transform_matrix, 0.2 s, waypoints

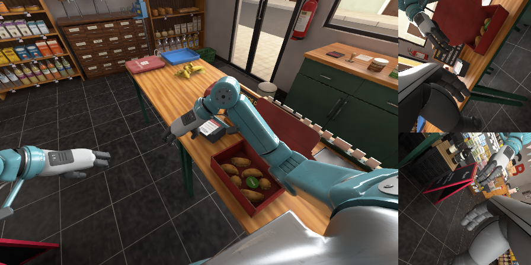R 450 -140 285, 34 0 -94, 8 100 3, 62, tips 16 8 125, 21 85 126, 4 85 125. L 450 131 283, 34 0 -94, -8 100 -3, 40, tips 15 -19 124, 21 -74 125, 4 -74 125. Base. Head -26 46. Camera 102 -35 687, 63 -30 -72, -43 -90 0
right matrix: -0.936 0.084 0.342 0.450 0.091 0.996 0.004 -0.140 -0.340 0.035 -0.940 0.285; gripper: 0.062; thumb: 0.016 0.008 0.125; index: 0.021 0.085 0.126; middle: 0.004 0.085 0.125
left matrix: -0.937 -0.081 0.340 0.450 -0.087 0.996 -0.001 0.131 -0.339 -0.031 -0.940 0.283; gripper: 0.040; thumb: 0.015 -0.019 0.124; index: 0.021 -0.074 0.125; middle: 0.004 -0.074 0.125
base: 0.000 0.000 0.000
head: -0.450 0.799

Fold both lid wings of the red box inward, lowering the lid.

right matrix: -0.936 0.085 0.342 0.450 0.092 0.996 0.004 -0.140 -0.340 0.035 -0.940 0.285; middle: 0.005 0.085 0.125
left matrix: -0.937 -0.081 0.340 0.450 -0.087 0.996 -0.001 0.130 -0.338 -0.031 -0.941 0.283
base: 0.002 0.003 -0.020
